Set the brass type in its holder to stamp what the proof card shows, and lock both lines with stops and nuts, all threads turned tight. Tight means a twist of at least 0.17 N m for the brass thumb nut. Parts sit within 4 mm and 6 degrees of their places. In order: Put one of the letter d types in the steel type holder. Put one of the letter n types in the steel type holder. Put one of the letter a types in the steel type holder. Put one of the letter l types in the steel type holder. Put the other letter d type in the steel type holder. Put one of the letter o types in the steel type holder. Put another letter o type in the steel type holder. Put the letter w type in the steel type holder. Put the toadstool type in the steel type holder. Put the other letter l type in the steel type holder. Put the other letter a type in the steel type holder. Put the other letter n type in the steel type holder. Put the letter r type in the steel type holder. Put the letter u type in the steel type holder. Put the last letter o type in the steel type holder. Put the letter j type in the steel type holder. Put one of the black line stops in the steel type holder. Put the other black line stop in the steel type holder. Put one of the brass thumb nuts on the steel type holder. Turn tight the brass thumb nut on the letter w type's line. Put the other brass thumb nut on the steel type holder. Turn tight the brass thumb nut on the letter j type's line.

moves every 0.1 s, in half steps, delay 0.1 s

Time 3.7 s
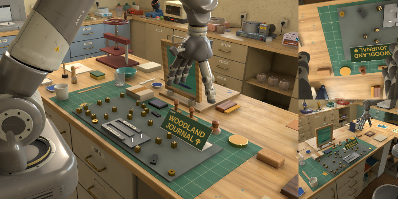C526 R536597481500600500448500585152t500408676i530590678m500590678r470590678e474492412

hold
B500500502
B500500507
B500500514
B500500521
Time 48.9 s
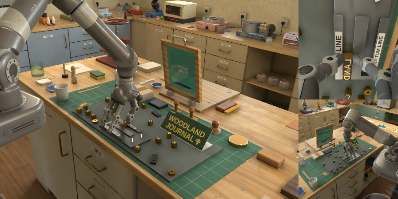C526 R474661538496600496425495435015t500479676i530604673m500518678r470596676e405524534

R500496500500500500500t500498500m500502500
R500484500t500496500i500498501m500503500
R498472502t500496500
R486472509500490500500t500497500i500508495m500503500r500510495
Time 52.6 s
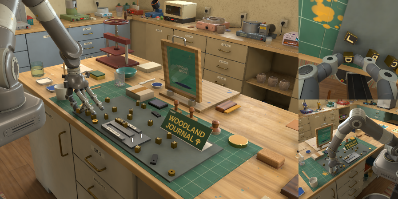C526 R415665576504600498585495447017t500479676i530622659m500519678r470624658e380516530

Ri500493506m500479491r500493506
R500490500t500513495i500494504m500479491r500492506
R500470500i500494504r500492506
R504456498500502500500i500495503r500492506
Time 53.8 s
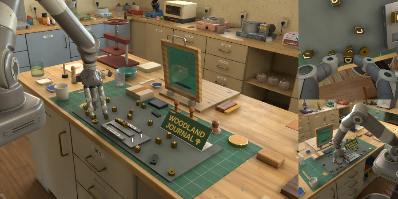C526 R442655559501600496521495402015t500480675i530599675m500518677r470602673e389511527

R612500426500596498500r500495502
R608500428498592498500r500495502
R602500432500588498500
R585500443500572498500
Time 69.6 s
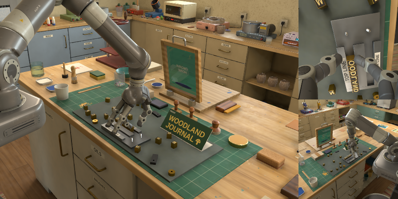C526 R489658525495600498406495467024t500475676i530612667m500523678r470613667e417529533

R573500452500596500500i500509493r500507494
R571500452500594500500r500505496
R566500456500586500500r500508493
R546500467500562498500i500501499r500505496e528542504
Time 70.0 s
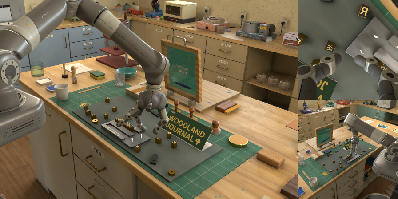C526 R505658514494600502408494538026t500474676i530624658m500523678r470620661e428539534

R527500480500536498500r500503497e509540512
R510500493500516498500e499526510
hold
Ri500502498
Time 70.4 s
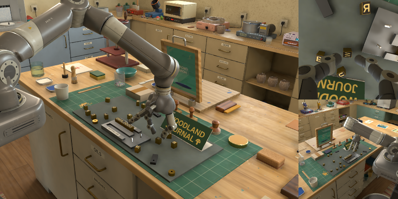C526 R510658511495600503420494560026t500474676i530623659m500523678r470624657e429545535

R500500500
R500502500
R502510500e500518506
R502520500i500503497e499530510
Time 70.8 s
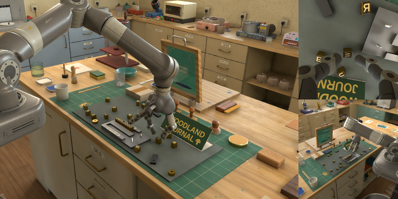C526 R510659510496600503420495559026t500474676i530623659m500523678r470625657e429546536

R500526502e499532510
R500526502e499532510
R500518500
R500512500
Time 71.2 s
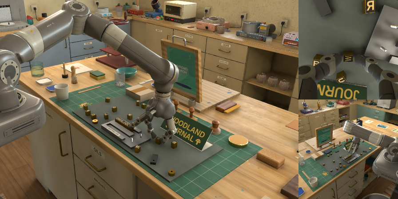C526 R511664511496600503420495559026t500474676i530622659m500523678r470625657e429553538

hold
hold
hold
Rt500506499i500502498m500496500
hold
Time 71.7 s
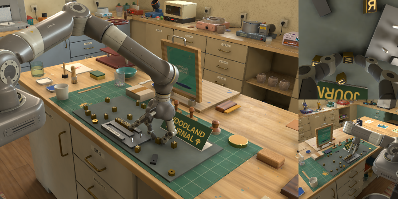C526 R510665511496600503420495559024t500475676i530622659m500523678r470625657e429553538

Rt500506500m500496500
Rt500505500i500503497m500496500
Rt500502499i500503497m500495498r500499501
Rt500507497i500500499m500487495r500494505
Rt500512494i500496503m500479491r500493506
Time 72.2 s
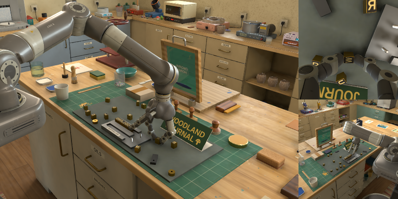C526 R510665511496600503420495559017t500479676i530621660m500520678r470624657e429553538

Rt500513494i500494505m500479491r500492506
R500490500t500513495i500494504r500492506
R500472500i500496503r500492506
R496460502498496500500i500496503r500492505
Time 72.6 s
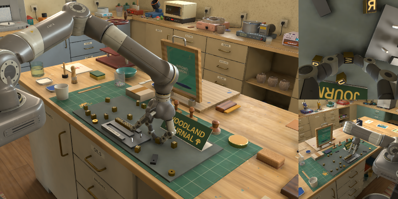C526 R511663511496600503420495559015t500480675i530612668m500519677r470615665e429551538

R488460505498486500500i500494504r500492505
R475472515500464500500i500497502r500492505
R457488526500436502500r500492505
R444498533500416502500i500499500r500492505
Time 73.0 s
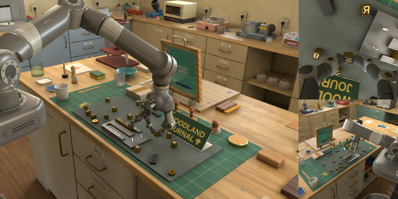C526 R507656513496600502409495542015t500480675i530607671m500519677r470605671e423543538

R438498538500406500500r500492504
R436498538500404500500i500498501
R436500538500406502500i500495503
R444500533500416502500i500494503r500497501
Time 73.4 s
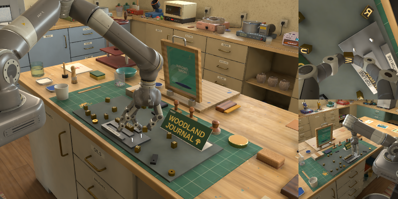C526 R493656521495600498404495472015t500480675i530605671m500519677r470597676e414532537

R455500525500434502500
R471506516500458500500
R488514507500482500500i500497501
R498514502
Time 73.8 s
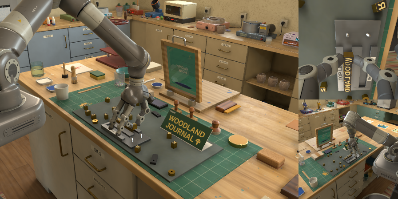C526 R484657526496600496425495434015t500480675i530599674m500519677r470594676e410528536

Ri500496501
R500500500
hold
R500500500
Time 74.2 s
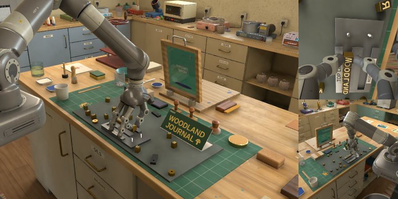C526 R484659526496600496425494434015t500480675i530595676m500519677r470594676e410529536

R502502500
R500504502500502500500
R500506504
R500508504
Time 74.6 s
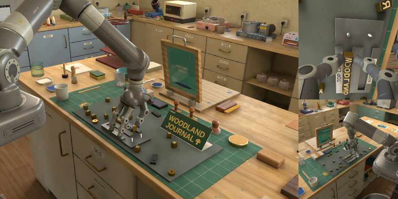C526 R484660526496600496424494435015t500480675i530595676m500519677r470594676e410530536

R500508500
R498508500
R498508502
R498504504
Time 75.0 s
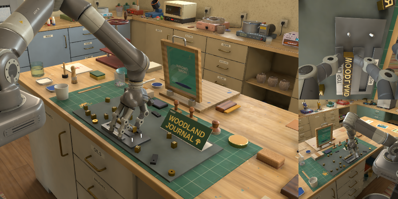C526 R484661527496600496424494435015t500480675i530595676m500519677r470594676e410531537

R498500502
hold
hold
hold
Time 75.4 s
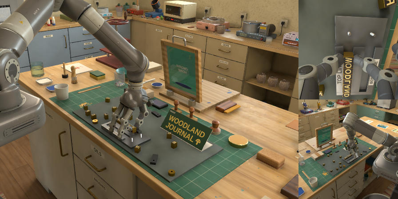C526 R484662527496600496424494435015t500480675i530595676m500519677r470594676e410531537

hold
R498500500
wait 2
Rt500510496m500484494
Rt500503499m500494498
Rt500499500m500501500
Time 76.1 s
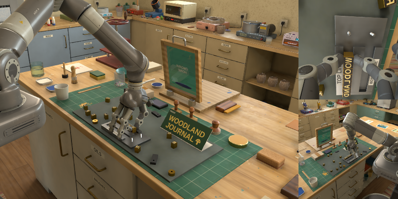C526 R484662527496600496424494435016t500480675i530595676m500519677r470594676e410531537

R498498502t500498500m500502500
R500488502t500497500m500502500
R500476502
R500478508500492500500t500498500i500507497m500501500r500507497
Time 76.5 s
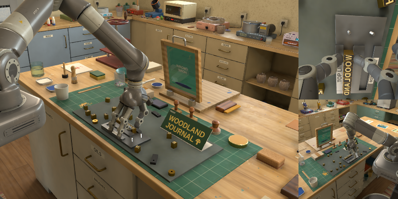C526 R484659528496600496424494435021t500477675i530595676m500522678r470594676e409529536

R501486520500480500500t500498500i500518490m500501500r500518490
R503496546500458500500t500498500i500520489m500502500r500520489
R504500570500436500500i500516490r500519488
R503500590500416500500t500498500i500512491r500514490
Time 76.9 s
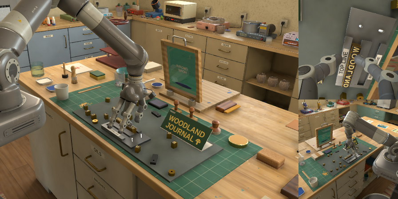C526 R484657537497600495448494415024t500475675i530614665m500523678r470615665e408528536

R504500602500406500500i500509492r500509493
R504500608500402500500i500507494r500505495
R504500608502400500500r500503497
R504500608502400500500r500504497
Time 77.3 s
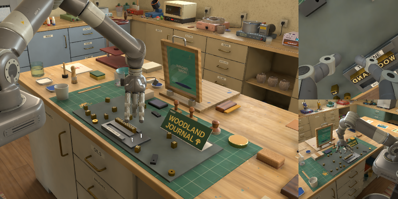C526 R485657560501600494520494402026t500474675i530624657m500524678r470621661e411529536

R504500606502402500500
R504500606502402500500r500503497
R504500606502402500500
R504500600502408500500
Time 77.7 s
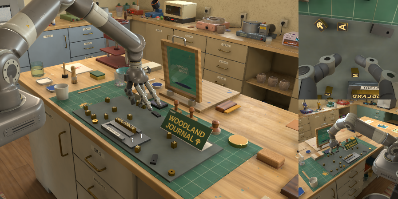C526 R486657584504600496582494443026t500474675i530624657m500524678r470624657e416535537

R503500588502418502500
R504500564502440502500
R502502540502462500500
R501504518502482500500
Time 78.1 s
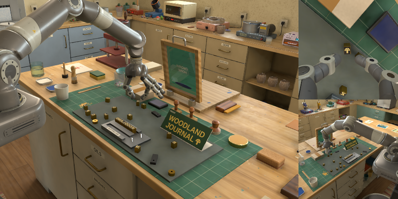C526 R487658599505600498599495488026t500474675i530624657m500524678r470624657e422542538

R500508504
hold
hold
hold
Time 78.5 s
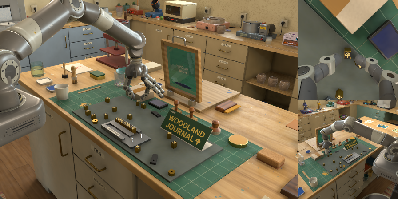C526 R487659599505600499599495490026t500474675i530624657m500524678r470624657e422543538

hold
R500510498t500503500m500498500
R500520496t500502500i500499501m500496499r500499501
R500526498i500501500m500498500r500501500
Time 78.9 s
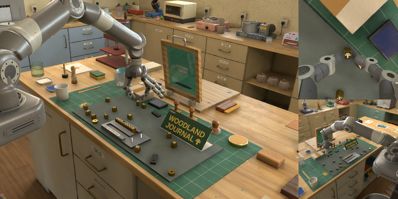C526 R487661599505600499599495490023t500475675i530624657m500522678r470624657e423544538

R500526500t500503500i500499501m500495499r500499501
R500520500t500508498i500494505m500488496r500494505
R500512500t500501500i500499500m500498500r500499500
Rt500499501i500502498m500504502r500504496
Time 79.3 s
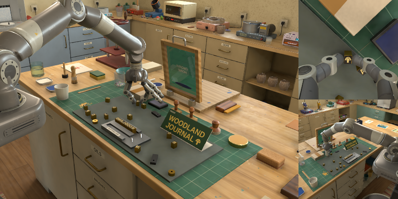C526 R487665599505600499599495490013t500479675i530621660m500516676r470618663e423546539

Rt500497502m500507503r500507494
R500500500t500498501
Rm500501500
hold
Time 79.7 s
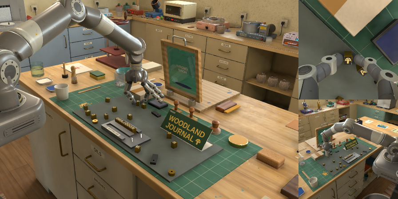C526 R487665599505600499599495490022t500477676i530624657m500522679r470624658e423546539

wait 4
Rt500506500m500495500
hold
Rm500495500
Rm500495500
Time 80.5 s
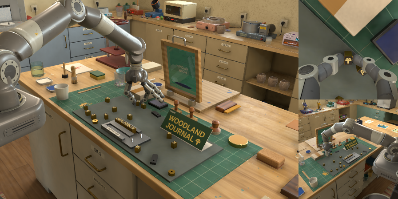C526 R487665599505600499599495490014t500481676i530624657m500518678r470625657e423546539

Rt500504498i500499501m500495498
Rt500509496i500496504m500487494r500496503
Rt500514494i500493506m500480491r500492506
Rt500514494i500492506m500479490r500492507
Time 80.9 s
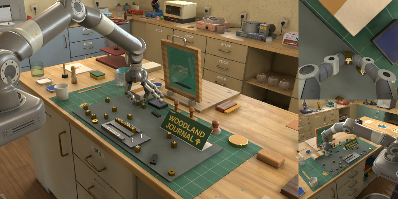C526 R487665599505600499599495490011t500482676i530621660m500516678r470620661e423546539

R502492500t500514494i500492506r500492506
R502484500i500492506m500479491r500492506
R498482498500518500500i500492505r500492506
R494490496500550500500i500492505r500497502
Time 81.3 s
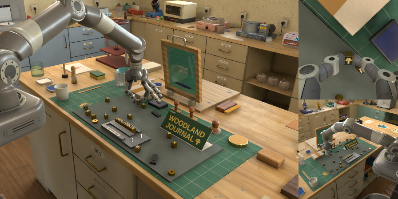C526 R487663599505600499599495484010t500482675i530611667m500516678r470607671e423545539

R492496496500578500500i500492505
R492498496500596500500i500492505e469520518
R492498494500600500500i500492505r500499501
R492500494500592500500i500491504r500497501
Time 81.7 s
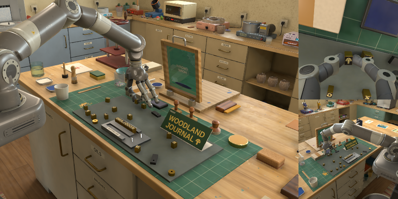C526 R485662598503600496567495426010t500482675i530602673m500516678r470608670e417548542

R494506496500568500500
R498512498500532500500
R498516500i500498501r500495503
R500510500500500500500r500493504
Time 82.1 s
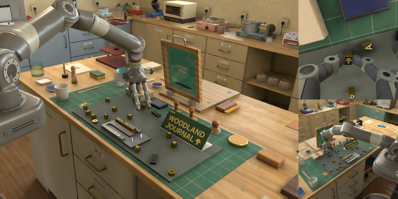C526 R484665597502600496541495409010t500482675i530595676m500516678r470604672e415551543

R500506500
hold
R500502500
hold
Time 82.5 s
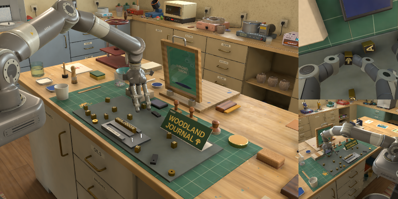C526 R484666597502600496541495409010t500482675i530594676m500516677r470598675e416552543

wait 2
Rt500507498m500489496
Rt500501500m500499500
Rt500498500m500501500
R500496500t500497500m500503500
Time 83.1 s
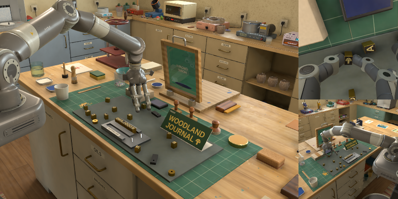C526 R484665597502600496541495409012t500482676i530594676m500517678r470598675e416552543

R500482500t500497499m500503499
R500468500500498500500
R500464500500490500500t500498500i500506497m500501500r500505497
R500472500500478500500i500518491m500501500r500515491
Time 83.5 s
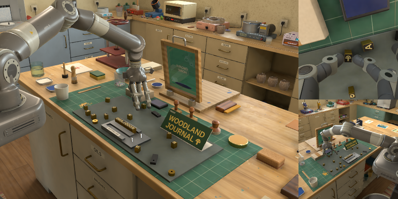C526 R484661597502600496542495409018t500479675i530594676m500520677r470598675e415548542

R500486500500452500500i500520489m500501501r500516490
R500496500500426500500t500499500i500518488r500516489
R500500498500410500500i500512491r500514490
R500500498500406500500t500499500i500510492r500511492
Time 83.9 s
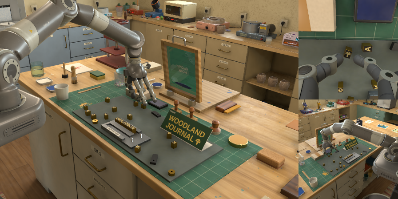C526 R484658598504600497576495436020t500478676i530616664m500521678r470615664e417543540

R500500498500404500500i500507494
R500498500500404500500r500502498
R500498500500408500500r500502498
R500500500500416500500
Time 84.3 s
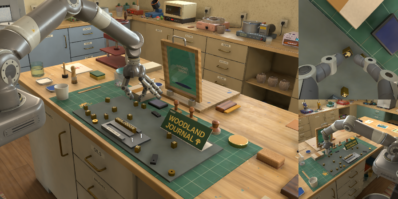C526 R484658597505600500600495503021t500477676i530624658m500521678r470622660e422538536

R500500498500442500500
R500500498500470500500
R500500500500488500500
hold
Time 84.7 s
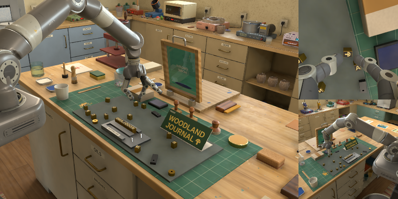C526 R484658597505600502591495540021t500477676i530624657m500521678r470623659e425536534

hold
hold
R500510498t500497500m500503500
R502520498
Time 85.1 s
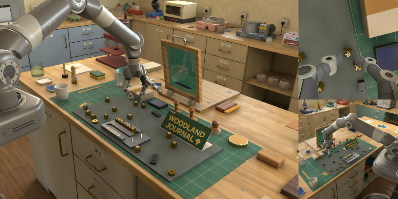C526 R484659597505600502591495540021t500477676i530624657m500521678r470623659e425536534

R502526498
R502526500
R500520500
R500512500
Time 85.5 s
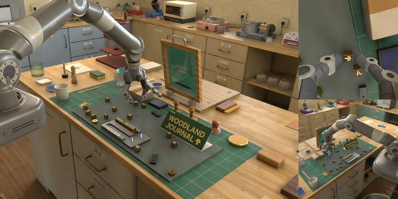C526 R484664597505600502591495540026t500474676i530624657m500524678r470623659e426540535

hold
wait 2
Rt500504500m500494500r500502498
hold
Rt500504500
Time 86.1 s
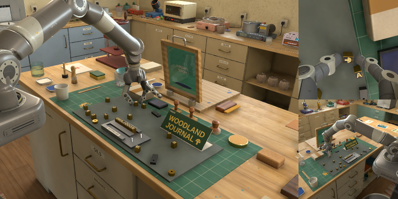C526 R484665597505600502591495540023t500476676i530624657m500522678r470623659e426540535

Rt500504500m500494499
Rt500502499m500495498
Rt500507497i500495504m500487495r500499500
Rt500512495i500493506m500480491r500496504
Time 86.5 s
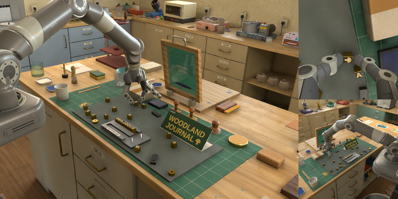C526 R484665597505600502591495540017t500478676i530623658m500518678r470621660e426540535

Rt500514495i500492506m500479491r500493506
R500490500i500492506m500479491r500493505
R500472500i500492506r500493505
R498456494500498500500i500492505r500493505
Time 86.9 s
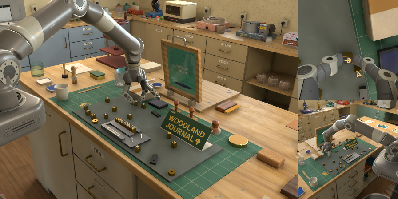C526 R484662597505600502591495540015t500479675i530614665m500517678r470612667e426538535

R493450486i500492505r500493505
R484462465500496500500i500492505
R468482432500490500500i500492505r500498501
R452496402500486500500i500492505r500501499
